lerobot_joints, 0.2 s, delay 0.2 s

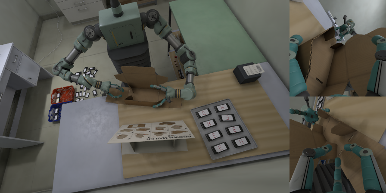R joints 45 62 -56 128 -105 45 -32, 423 -115 915, 27 81 -52, -17 -49 -85, 39, tips 0 -25 147, 24 14 147, -25 15 147. L joints 54 36 -55 66 -69 106 -125, 499 115 936, -31 -95 -9, -2 -8 100, 142, tips 0 94 138, 84 -47 137, -82 -47 138. Torso joints 326. Base. Camera 926 90 1785, -44 -4 -90, 17 98 -13
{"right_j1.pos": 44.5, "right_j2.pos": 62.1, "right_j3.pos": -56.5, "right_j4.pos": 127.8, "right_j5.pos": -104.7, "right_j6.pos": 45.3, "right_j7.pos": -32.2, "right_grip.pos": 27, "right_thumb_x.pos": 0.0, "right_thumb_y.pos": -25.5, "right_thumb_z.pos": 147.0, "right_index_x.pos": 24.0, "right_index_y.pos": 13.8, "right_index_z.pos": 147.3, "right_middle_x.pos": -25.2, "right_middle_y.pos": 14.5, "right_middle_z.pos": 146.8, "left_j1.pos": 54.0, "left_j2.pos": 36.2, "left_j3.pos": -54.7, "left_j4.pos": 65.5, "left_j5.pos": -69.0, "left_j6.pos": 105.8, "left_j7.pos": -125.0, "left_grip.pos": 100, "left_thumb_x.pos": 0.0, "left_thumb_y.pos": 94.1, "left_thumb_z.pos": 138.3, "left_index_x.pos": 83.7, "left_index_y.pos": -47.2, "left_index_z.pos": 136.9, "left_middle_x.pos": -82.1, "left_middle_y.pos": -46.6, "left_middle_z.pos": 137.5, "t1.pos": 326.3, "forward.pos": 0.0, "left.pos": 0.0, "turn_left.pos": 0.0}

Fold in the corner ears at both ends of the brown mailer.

{"right_j1.pos": 30.0, "right_j2.pos": 81.8, "right_j3.pos": -49.6, "right_j4.pos": 131.9, "right_j5.pos": -76.0, "right_j6.pos": 31.6, "right_j7.pos": -51.1, "right_grip.pos": 15, "right_thumb_x.pos": 0.0, "right_thumb_y.pos": -17.5, "right_thumb_z.pos": 145.0, "right_index_x.pos": 13.6, "right_index_y.pos": 8.0, "right_index_z.pos": 144.3, "right_middle_x.pos": -15.9, "right_middle_y.pos": 9.6, "right_middle_z.pos": 144.9, "left_j1.pos": 54.1, "left_j2.pos": 36.2, "left_j3.pos": -54.8, "left_j4.pos": 65.3, "left_j5.pos": -69.0, "left_j6.pos": 105.9, "left_j7.pos": -125.1, "left_grip.pos": 100, "left_thumb_x.pos": 0.0, "left_thumb_y.pos": 94.2, "left_thumb_z.pos": 138.3, "left_index_x.pos": 80.1, "left_index_y.pos": -46.6, "left_index_z.pos": 138.7, "left_middle_x.pos": -79.2, "left_middle_y.pos": -45.6, "left_middle_z.pos": 138.9, "t1.pos": 326.3, "forward.pos": 0.1, "left.pos": 0.1, "turn_left.pos": 0.0}
